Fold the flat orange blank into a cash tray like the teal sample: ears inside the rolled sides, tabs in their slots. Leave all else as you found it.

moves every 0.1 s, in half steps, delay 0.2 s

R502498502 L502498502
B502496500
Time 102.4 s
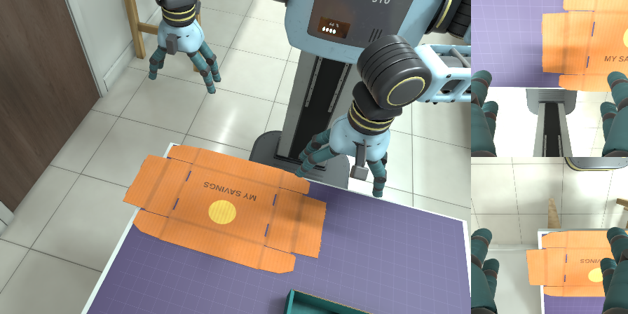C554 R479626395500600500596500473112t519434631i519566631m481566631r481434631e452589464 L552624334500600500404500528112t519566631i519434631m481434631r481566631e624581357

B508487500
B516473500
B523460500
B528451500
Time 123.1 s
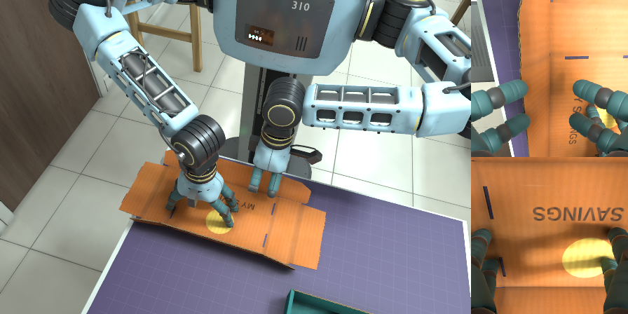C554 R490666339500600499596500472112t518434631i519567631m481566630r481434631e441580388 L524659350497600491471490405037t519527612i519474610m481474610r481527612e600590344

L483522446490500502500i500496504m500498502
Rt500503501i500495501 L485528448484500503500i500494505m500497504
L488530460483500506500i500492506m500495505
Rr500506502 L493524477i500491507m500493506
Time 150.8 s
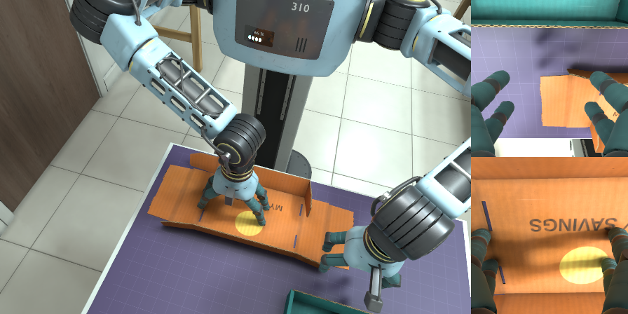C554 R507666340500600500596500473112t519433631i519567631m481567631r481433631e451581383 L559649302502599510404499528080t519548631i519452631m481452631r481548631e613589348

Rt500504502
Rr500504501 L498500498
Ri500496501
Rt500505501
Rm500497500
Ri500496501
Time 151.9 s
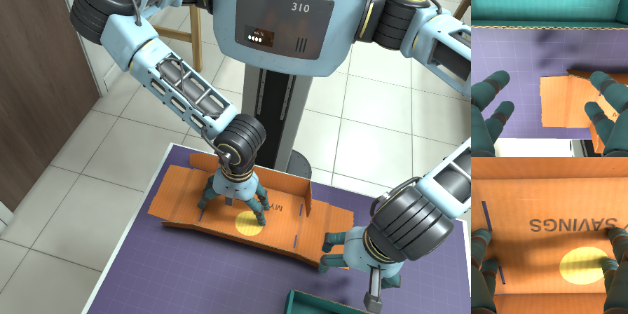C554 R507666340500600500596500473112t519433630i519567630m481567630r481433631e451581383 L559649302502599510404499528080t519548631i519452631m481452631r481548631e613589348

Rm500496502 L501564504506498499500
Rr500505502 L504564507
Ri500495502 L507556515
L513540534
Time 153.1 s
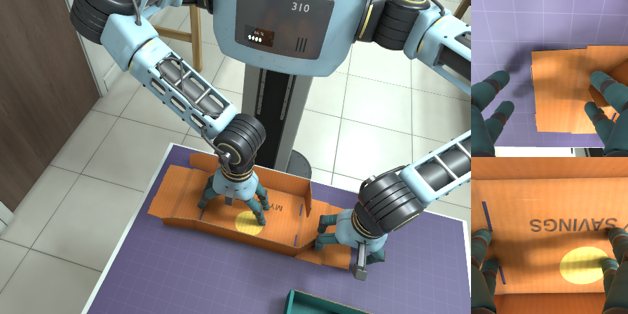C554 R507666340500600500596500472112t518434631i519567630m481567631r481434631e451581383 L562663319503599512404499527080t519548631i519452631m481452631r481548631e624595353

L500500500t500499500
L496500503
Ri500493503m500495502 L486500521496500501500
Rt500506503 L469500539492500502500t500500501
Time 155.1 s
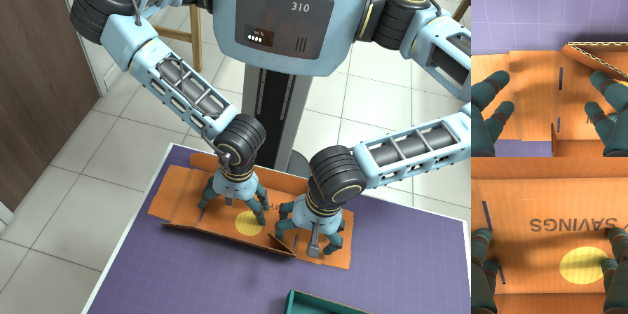C554 R507666340500600500596500473112t519434631i519567631m481567631r481434631e452581382 L545662322499600500404499527080t519548631i519452631m481452631r481548631e616593349

L554508487
L546500484
L532482487
L522466489t500495498i500505498m500505498r500495498
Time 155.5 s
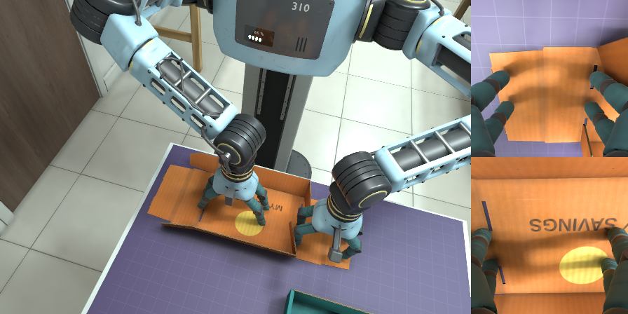C554 R507666340500600500596500473112t519434631i519566631m481566631r481433631e451581382 L553664320499600500404499527079t519548631i519452631m481452631r481548631e621594351

L523458501501500504500t500487488i500513486m500513486r500487486
Ri500492503r500508503 L530466514502500510500t500482483i500515485m500515485r500485485
L534500528505498513500t500487485i500515484m500514484r500486484
L535534532505500515500t500499499i500506498m500506498r500494498
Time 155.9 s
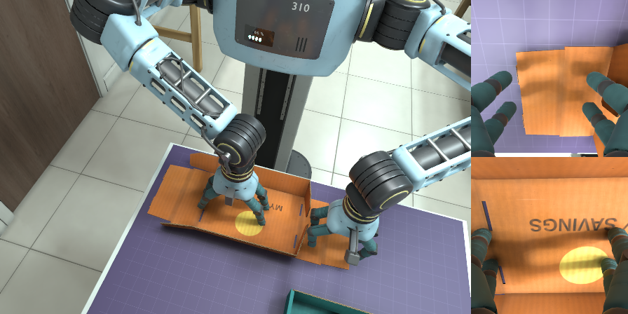C554 R507666340500600500596500473112t519434631i519566631m481566631r481433631e451581383 L558660319499600500404499527067t519541627i519458628m481458628r481542628e625593354

Rt499506502 L526554525504500511500t500499497i500504495m500504495r500496495
L515550515504500507500t500495497i500506498m500506498r500494498
L506532507t500488493i500515493m500515493r500485493
Lt500499500i500501499m500501499r500499499
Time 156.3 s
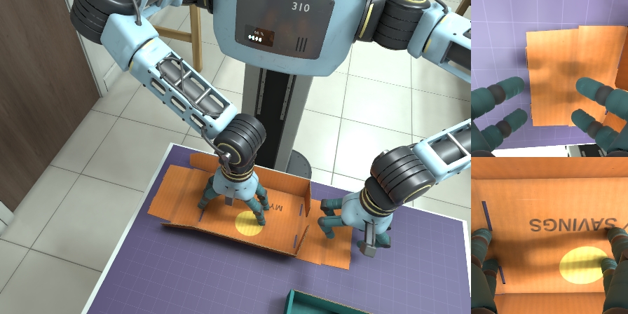C554 R507666340500600500596500473112t518434631i519566631m481566631r481433631e451581383 L564663324490600503404490527043t519530615i519471615m481471615r481529615e634596360

Lt500497497i500506495m500506495r500494495
Rt500506502r500509502 Lt500505501i500493500m500493500r500507500
hold
Ri500491503
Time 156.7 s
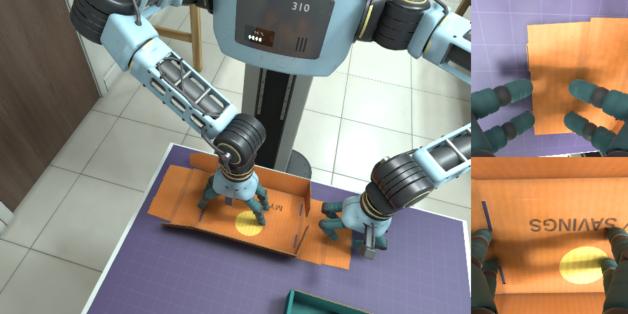C554 R507666340500600500596500473112t518434631i519566631m481566631r481433631e451581382 L564666324489599503404489527029t519524611i519479611m481479611r481522611e634597360

Rr500508503
L500502500r500501500
L498504498
L498508498
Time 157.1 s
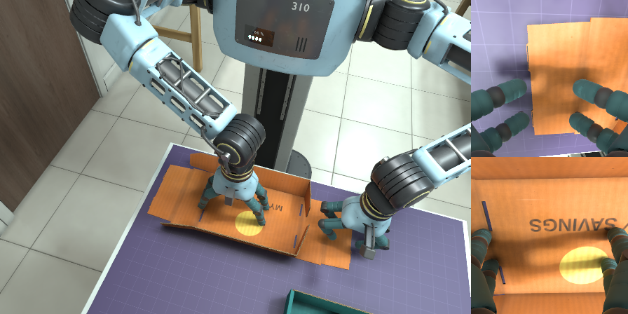C554 R507666340500600500596500473112t518434631i519566631m481566631r481434631e451581383 L564666324489599503404489527039t519528612i519473612m481472612r481528612e634597360

L498508498
Rt501506503 L498510500
L500510500e498496498
L500512500
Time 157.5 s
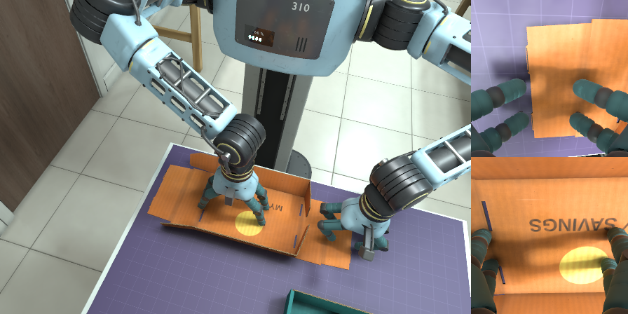C554 R507666340500600500596500473112t518434631i519566631m481566631r481434631e451581383 L564667324489599503404489527039t519528612i519472612m481472612r481528612e634597360

Rt500507502 L500512500
Rr500508503 L498514500
hold
L494506501
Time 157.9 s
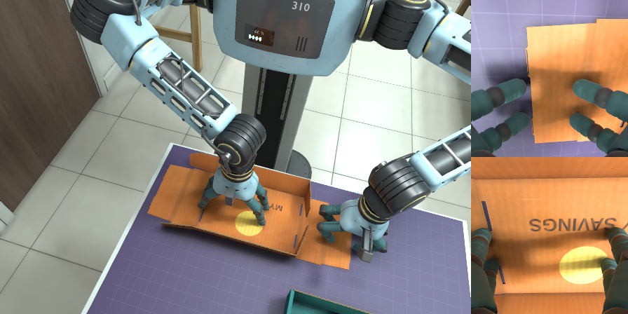C554 R507666340500600500596500473112t519434631i519566631m481566631r481434631e452581382 L564669324490599503404489527039t519528612i519472612m481472612r481528612e634597360

L488506502
L483506506
L479504506
L481502506
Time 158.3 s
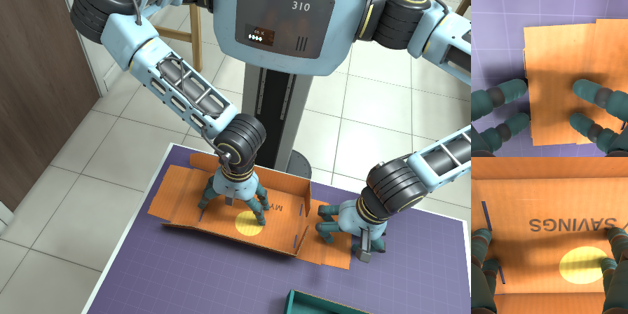C554 R507666340500600500596500473112t519434631i519566631m481566631r481434631e451581382 L563670324490599503404489527039t519528612i519473612m481473612r481528612e633597359

L485496505i500499501m500499501
L487490505
Ri500492502 L487486505
L487484505
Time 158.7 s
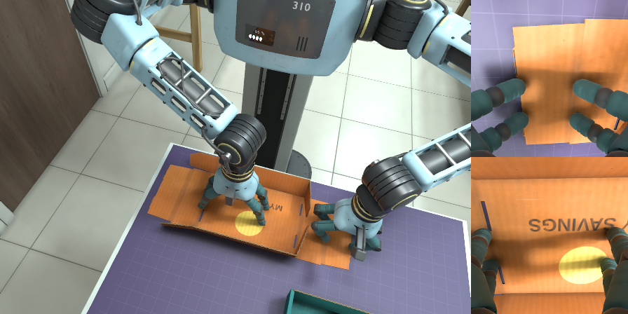C554 R507666340500600500596500473112t519434631i519566631m481566631r481434631e451581382 L562669325490599503404490527040t519528612i519471613m481471613r481528612e632597358

L489484504
Ri500493503r500509504 L487484505i500503497m500503497
L487488505i500504497m500504497
Rm500495502 L487490505i500505496m500505496
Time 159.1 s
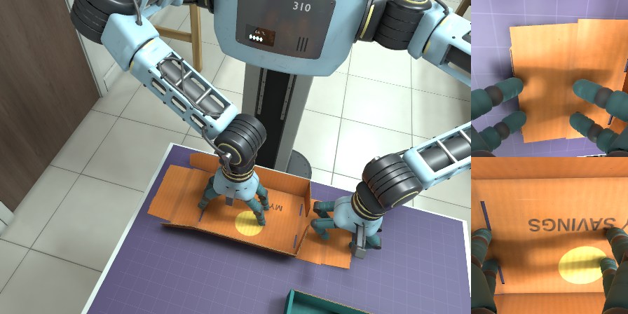C554 R507666340500600500596500473112t519434631i519565631m481565631r481433631e451581383 L561667325490599503404489527042t519528612i519469615m481469615r481528612e632596358

L487492505
Ri500494502r500510503 L485492505i500506495m500506495
L483490506i500506495m500506495
Rm500496501 L479488506i500506495m500506495
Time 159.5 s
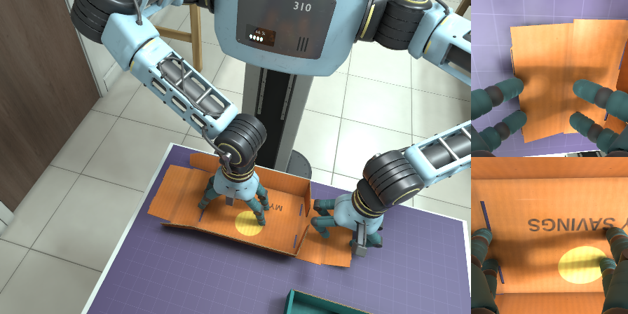C554 R507666340500600500596500473112t519435631i519565631m481565631r481433631e451580383 L561665325490599503404490527042t519528612i519470614m481470614r481528612e632596358

Ri500495502 L475486507i500506495m500506495
Rm500497501 L471484508m500506495
Rt500505502 L468484511i500505495m500505495
L473484508502488502500
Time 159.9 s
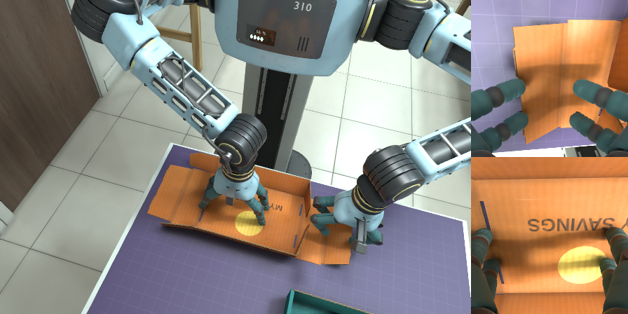C554 R507666340500600500596500473112t519435631i519565631m481565631r481434631e451581383 L560662325490599503404490526039t519528612i519472612m481472612r481528612e631595358

Ri500495502m500497502 L500492500504456499500
Rt499504502i500495502m500497502r500508502 L533498491507418494500i500500501m500500501
L558502484506386491500i500497503m500498503e532498524
Rt500502501 L568506484506366489500i500496504m500498503e532498526
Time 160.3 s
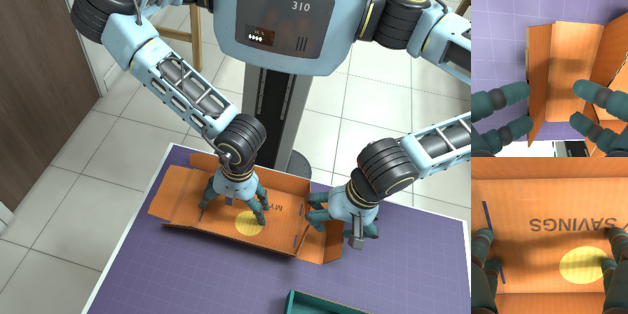C554 R507666340499600500596501473112t519436632i519567631m481567631r481436632e452581382 L558660325491600503401491508035t519528612i519476608m481477607r481528612e631594357

Rt500502501r500506502 L567510480503356487500m500497503e527498523
Rr500505502 L559518482503354487500e522500520
Rm500496501 L552524485502358489500m500498502
Rt500502500r500505502 L540534488500376492500
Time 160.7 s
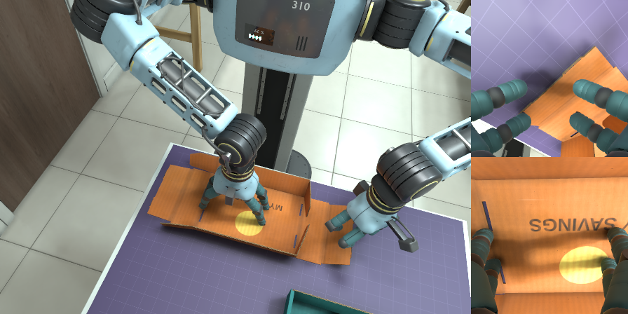C554 R507666340500600500596500473112t518435632i519566631m481566631r481436632e452580382 L568661323495600501417496444038t519528612i519473611m481474611r481528612e635594361

Rr500505502 L527544492499414494500
Rt500502500 L513546495499450496500
Rr500505502 L504534499
Rt500501501r500504502
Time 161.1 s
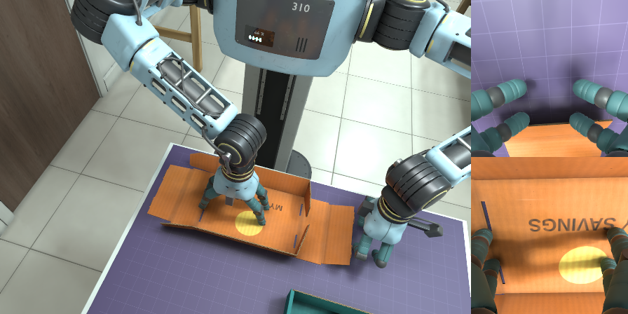C554 R507666340500600500596500473112t518435631i519566631m481566631r481435631e452581382 L575667321499600500468499405039t519528612i519473612m481473612r481528612e637595363

hold
hold
hold
hold
Rr500504501
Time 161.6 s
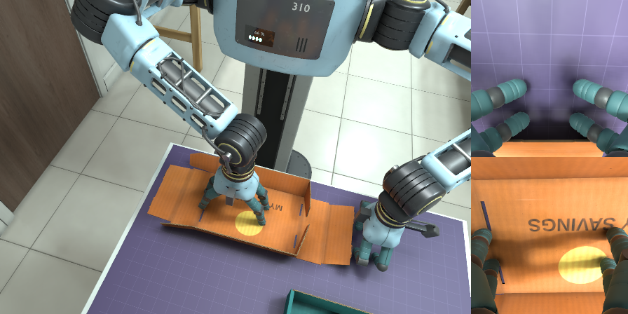C554 R507666340500600500596500473112t518434631i519565631m481565631r481434632e452581382 L575670321500600499473499404039t519528612i519473612m481473612r481528612e637596362

hold
Ri500496501m500498501
Rt500501500
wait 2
L492496502
L487490505
L481482506
Rt501501501i500497502 L477474507
L473470508
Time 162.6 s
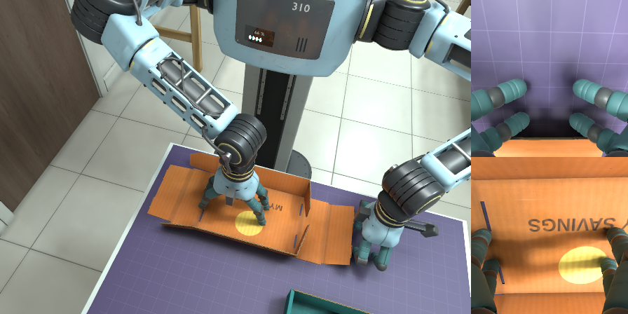C554 R507666340500600500596500473112t518434631i519566631m481566631r481434631e451581383 L575669321500600499473499404039t519528612i519473612m481473612r481528612e636596362

Rr500503502 L469472508
Rr500503501 L465476509
L461480510
Ri500497501m500498500 L456484513m500499500
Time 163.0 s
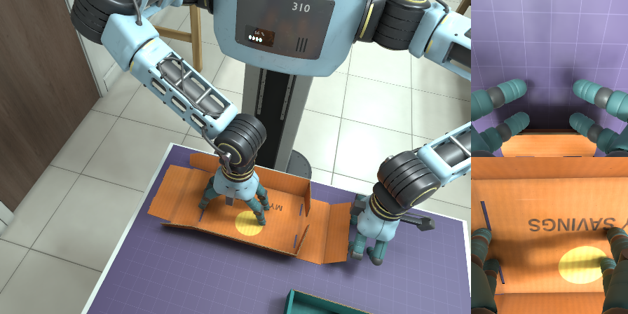C554 R507666340500600500596500473112t519434631i519566631m481566631r481434631e451581383 L570664322500600499473499404039t519528612i519473612m481473612r481528612e634595360

Rt500502500 L454488514
Rm500499500 L452496514e469488478
Rm500499501 L454502514
Rt500501500 L460508512
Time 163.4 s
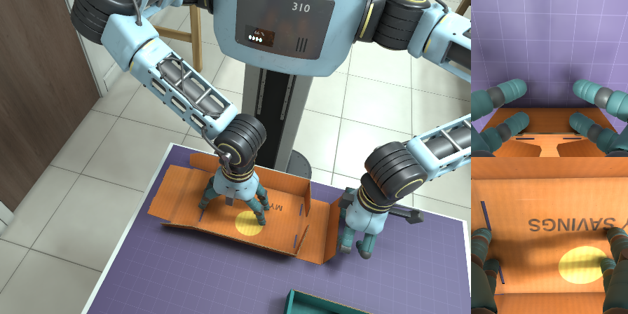C554 R507666340500600500596500473112t519434631i519566631m481566631r481434631e451581382 L564661324500600499473499404039t519528612i519473612m481472612r481528612e630593357

L469510508r500501501
Rr500502501 L481508506
L492504502
L513496495
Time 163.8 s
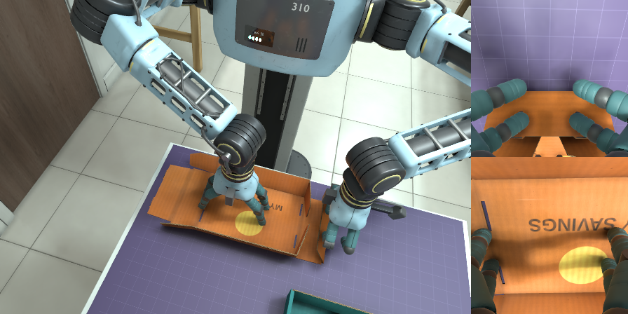C554 R507666340500600500596500473112t519434631i519566631m481566631r481434631e451581383 L558662326500600499473499404039t519528612i519473612m481472612r481528612e627593355

L534488489501502504500t500507506i500491507m500492507r500509507
Rt499501501 L552478485503516514500t500512512i500487513m500487513r500516514
Rm500498501 L558470484506538527500m500489511r500517514
L548462486503572542500t500506506r500513510
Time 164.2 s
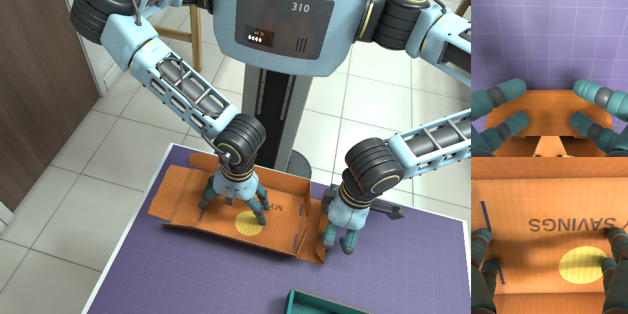C554 R507666340500600500596500473112t519434630i519566631m481566631r481434631e451581383 L559662325499600499473499404042t519529614i519471613m481470614r481530614e628593356

Rt500501501i500497501r500502502 L532456489497600554500r500504503
L513460495485618564500r500497499
L498466500474624571500r500494497
Rr500503501 L482478504462620575500
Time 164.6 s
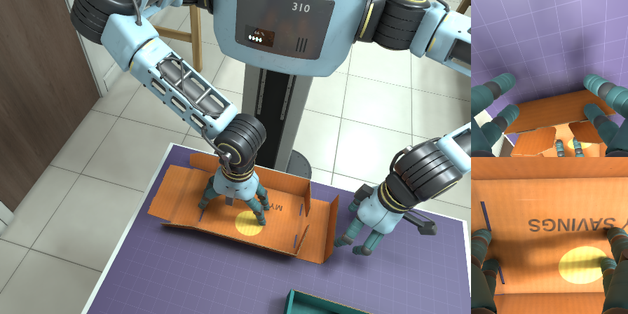C554 R507666340500600500596500473112t518434631i519566631m481566631r481434631e451581383 L567655323476597506438489422065t519540625i519460625m481459624r481546628e641596367

L475490505455612577500
L467510507449600578500e513518516
L463526510450584574500
L459542510462556555500
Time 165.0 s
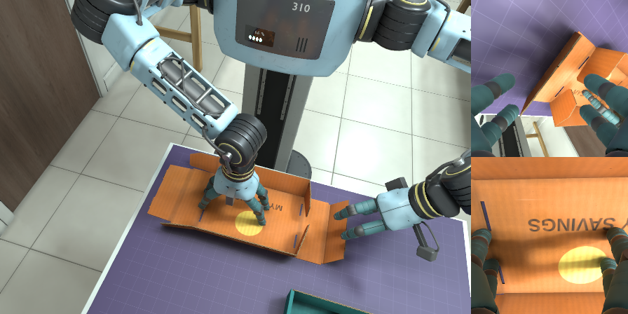C554 R507666340500600500596500473112t518434631i519566631m481566631r481434631e452581383 L565652324448584514416453473065t519540625i519460625m481459625r481541625e645599372

L456548513
Ri500498501 L454540514
Rm500499501 L456524513
Rm500499501 L466510511
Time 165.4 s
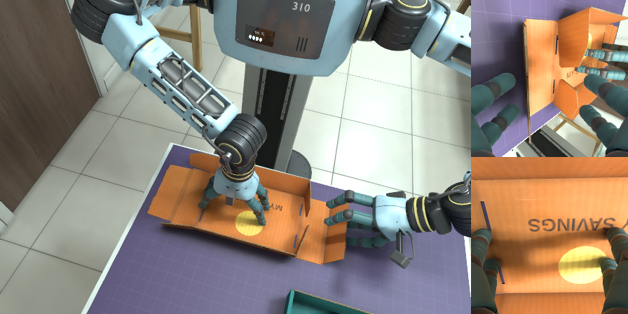C554 R507666340500600500596500473112t518434631i519566631m481566631r481434631e451581382 L558656326429567520435426516065t519540625i519460625m481459625r481540625e645602372

Rt500502500m500499500 L475500507
Rr500503500 L484492503
L488482502
L486474503
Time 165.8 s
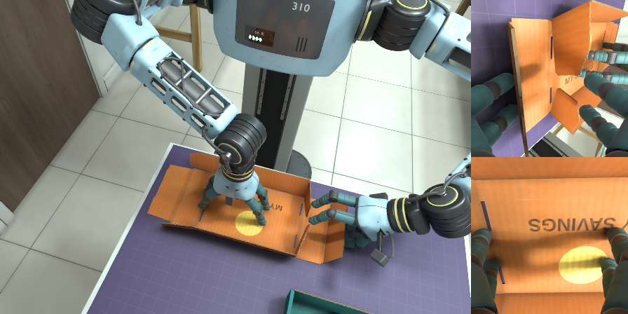C554 R507666340500600500596500473112t518434631i519566631m481566631r481434631e451581382 L552659327428566520436425517065t519540625i519459625m481459625r481540625e643603369

L485466505
L477462507
Rr500503502 L471458508i500502500m500502500
L463458510
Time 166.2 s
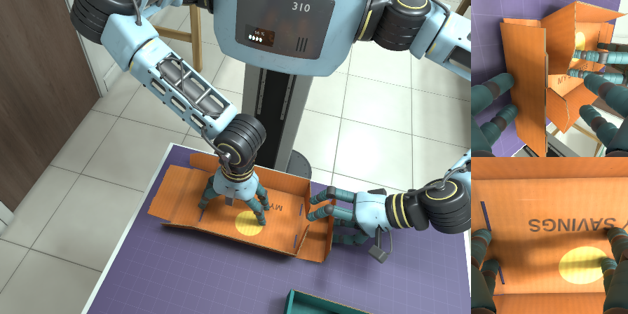C554 R507666340500600500596500473112t518434631i519566631m481566631r481434630e451581383 L550655328428567520436425518066t519540625i519458625m481458625r481540625e643602369

Rt500501502 L458462513m500503500
L452468514i500502500
L450476514i500502500
Rt501502501m500499501 L454484514i500502500
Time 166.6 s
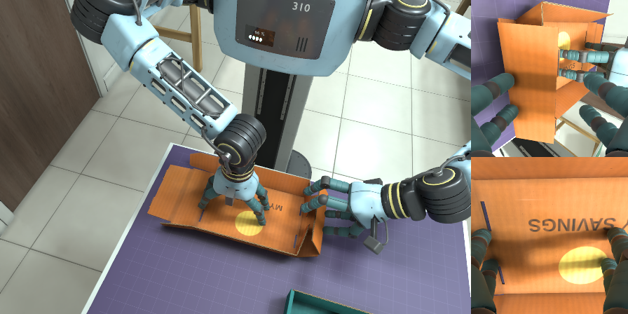C554 R507666340500600500596500473112t518434631i519566631m481566631r481434631e451581382 L546649329428567520436426517066t519540625i519459625m481459624r481540625e642601368

L465490509
L490490502e497492495
R496516503t500502500 L519488494t500496495i500501500r500493492
R496504503r500502501 L552488485t500486486i500499500m500499500r500486486
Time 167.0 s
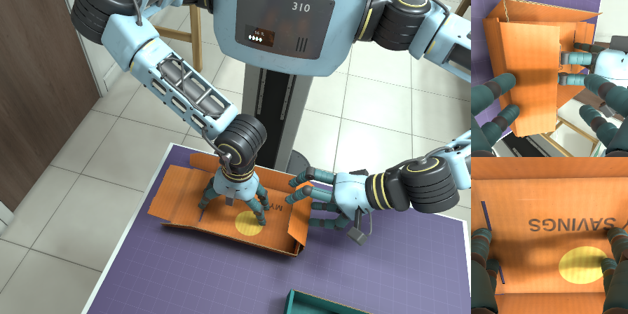C554 R507666340500600500596500473112t519434632i519566631m481566631r481434631e452581382 L539646331428567520436426517064t519540625i519460624m481460624r481540625e639600365

R495486503500496500500 L575494478i500499500m500499500
R495462503500484500500t500502500 L591506475t500490491r500491491
R496440503500466500500m500498501 L595520474t500492496r500492495
R499430504500436500500t500499500i500501500m500499500r500499500e490476512 L588540480500502498500t500491498r500491497
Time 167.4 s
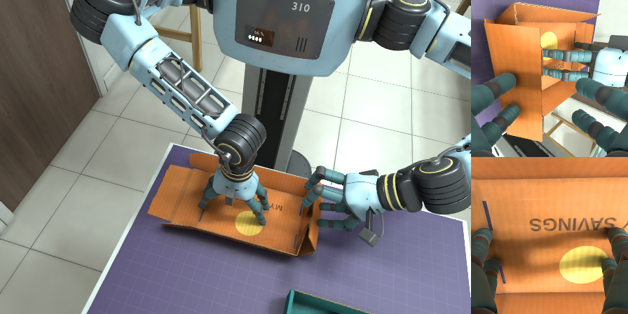C554 R507666340500600500596500473112t519435632i519566631m481567631r481435632e451580383 L545644329428566520436425517052t519528613i519460625m481460625r481529614e642599368

R499434504500410500500t500492496i500507496m500506496r500493496e490482510 L574554483499502494500t500491499r500491499
R498450502500388500500t500486492i500513492m500513492r500486492e491490508 L549568490498502492500t500495499i500502499m500502499r500495499
R498464500500378500500t500495497i500506497m500506497r500494497e491502504 L524570495496500489500t500497498i500512494m500512494r500495497
R498482502500374500500t500487492i500514491m500514491r500486491e492514500 L500564502496500489500t500495500i500505493m500505493r500495500
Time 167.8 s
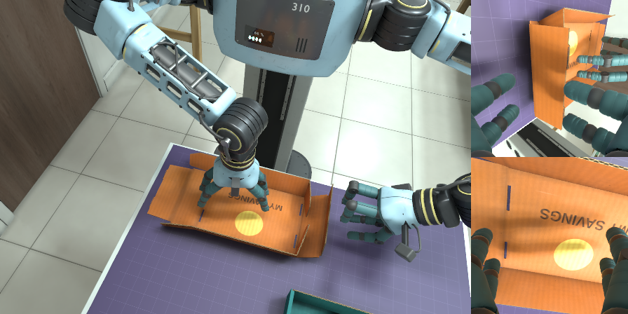C554 R507656340500600500600500502112t519433631i519566631m481566631r481434631e449577385 L560649325428567520436425518042t519518609i519460624m481460625r481519609e646601373

R498494502500376500500t500480487i500521486m500521486r500479486e491520498 L485550505495500487500i500511487m500511487
R499504504500384500500 L475536509r500496501
R498510502500396500500t500490492 L469524510498500490500i500508492m500508492
R498516502500418500500 L475512509i500508496m500508496
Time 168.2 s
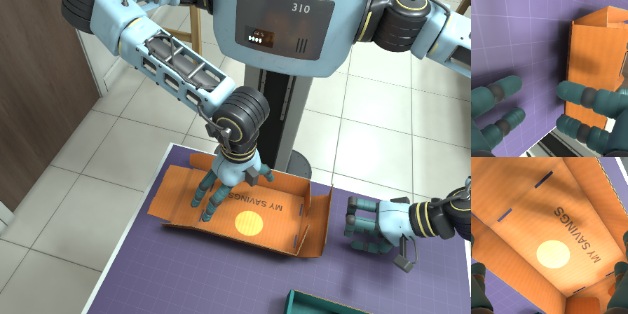C554 R506651340500600500569500572112t519411618i519587619m481587619r481413619e447579385 L562661324433572519431430519025t519512609i519471615m481470615r481513609e645602372

R498518502500442500500e503514493 Li500510498m500510498
R498514502500466500500 Li500512499m500511499
Lt500497498i500505497m500505497r500495497
Lt500493495i500508493m500508493r500489493
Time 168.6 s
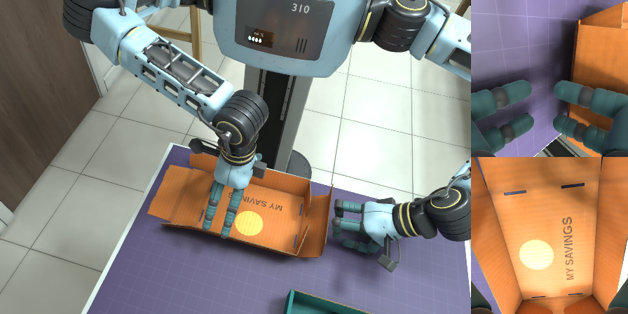C554 R506654340500600500530500595112t519406613i519594613m481594613r481406613e447581384 L558663325435574519429433520014t519511609i519481609m481481609r481511609e643602370

Lt500499500i500501500m500501500r500499500
Lt500499500i500506499m500505499r500498499
Lt500504503i500501504m500502504r500506504
Lr500505503
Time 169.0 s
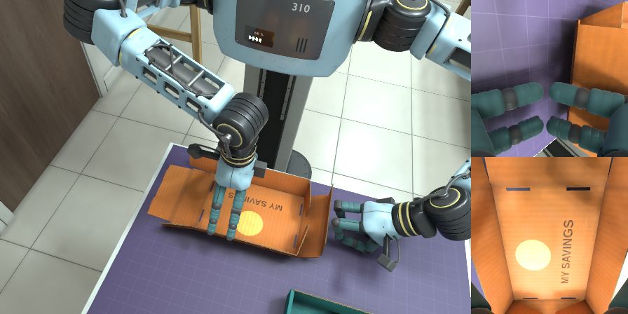C554 R506654340500600500526500597112t519406613i519594613m481594613r481405613e447582384 L558663325435574519429433520003t519507606i519488605m481487605r481505605e643602370

Lm500500502
L501498504
hold
hold
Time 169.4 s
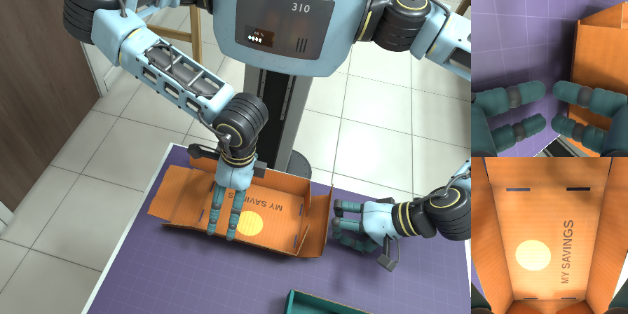C554 R506654340500600500526500596112t519406613i519594613m481594613r481405613e447582384 L558663325435574519429433520006t519511609i519489609m481489609r481510609e643602370

hold
R498510502
R498520502
R499526504
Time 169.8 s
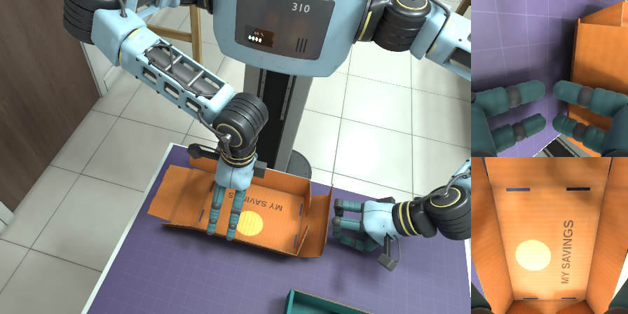C554 R506654340500600500526500596112t519406613i519594613m481594613r481405613e447582384 L558663326435574519429433520006t519511609i519489609m481489609r481511609e644602370

R501524504t500507505i500494505m500494505r500507505 L498500502
Rt500513509i500487509m500487509r500514509
R500506502t500513509i500488508r500509506
Rt500501501i500499501m500499501r500499500
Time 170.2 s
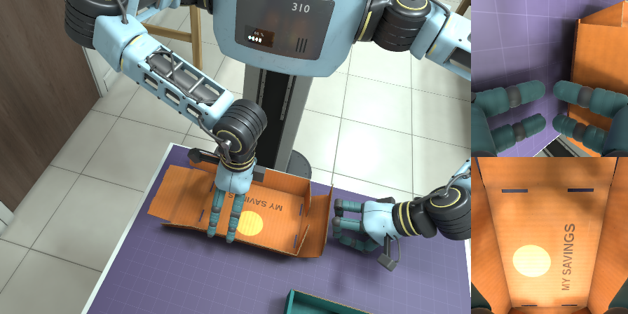C554 R506658340500600500527500596112t519409616i519592615m481592615r481408615e447583384 L558663326435574519429433520006t519511609i519489609m481489609r481511609e644602370

Rt500498499i500502499m500502499r500498499
Rt500503501i500495503m500495503r500505503
R498500502t500506503 L496498503
L483498508501500504500
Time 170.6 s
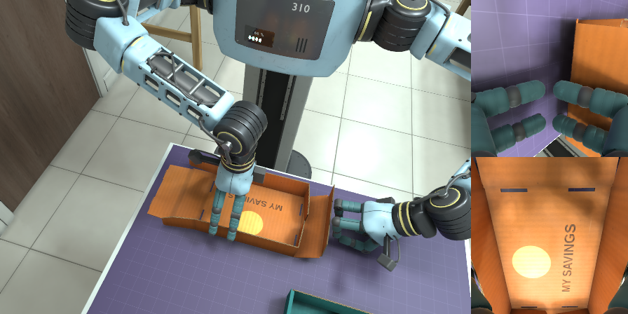C554 R507659340500600500526500596112t519415620i519586619m481587619r481414619e447584384 L558663326435574519429433520006t519511609i519489609m481489609r481511609e644602370

Rt500504502i500496502m500496502r500504502 L468496513502500508500
Rt500505502i500496502m500496502r500504502 L456492515503500514500
Rt500505503i500496502r500505503 L452484516504500520500
Rt500505503i500496502m500496502r500505503 L454476516507500523500
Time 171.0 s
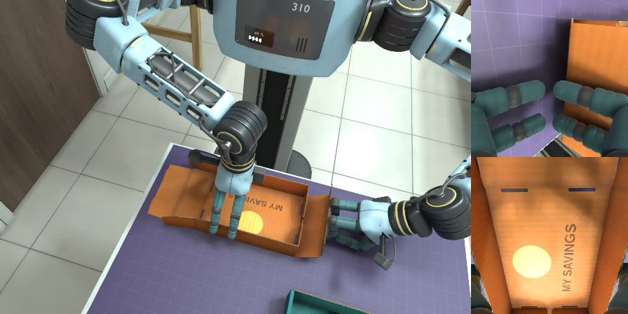C554 R506659340500600500526500596112t519419621i519581622m481581622r481418622e447584384 L555663327434572519430431519006t519511609i519489609m481489609r481511609e643603370

L456472515507500523500
L458472515506500521500
L462472514504500520500
L466478513503500514500t500501501e492496489
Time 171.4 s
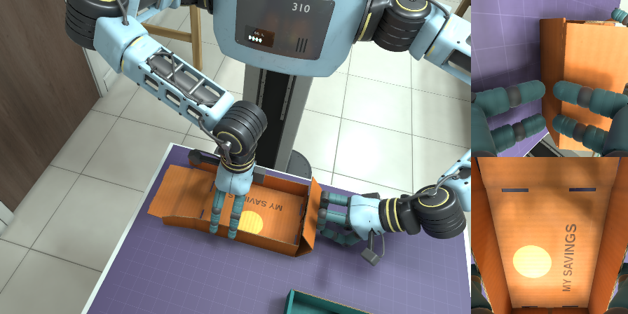C554 R506659340500600500526500596112t519420622i519581622m481581622r481419622e447584384 L548659329425563521439422517006t519510609i519489609m481489609r481511609e642604369

L468484513e492496489
L471494510
Rt500505503 L477500509
L483508506
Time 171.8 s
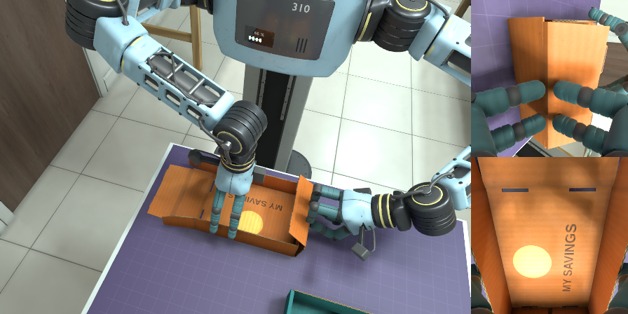C554 R506659340500600500526500596112t519420622i519581622m481581622r481419622e447584384 L542656330421557522445418516006t519511609i519489609m481489609r481511609e641604367

Rt500504502i500498501m500498501r500504502 L489512504t500501500
R499500504t500501501i500499501m500499501r500501501 L493518504
R499498504t500499499i500501499m500501499r500498499 L495520503
R499494504t500496498i500503498m500503498r500496498 Lt500499500
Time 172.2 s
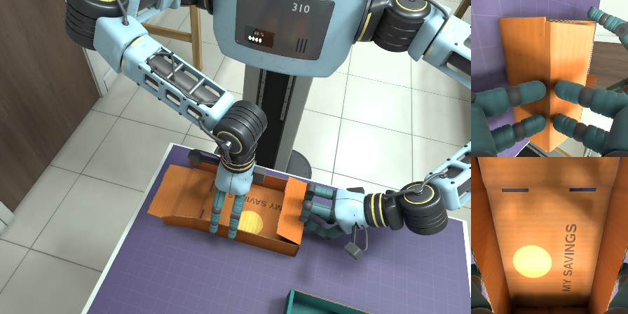C554 R506659340499600500526500596112t519420622i519581622m481581622r481419622e447584384 L540657331421557522445418516007t519512610i519489608m481489609r481511609e640604366

R500488502t500494497i500506497m500506497r500494497
R498472500500506500500t500487491i500513491m500513491r500490493
R498456500500516500500t500501501i500493504m500493504r500504501 Lt500498499m500499501r500497499
R498444500500542500500t500512508i500489507m500489507e500466510 L495508505i500499502
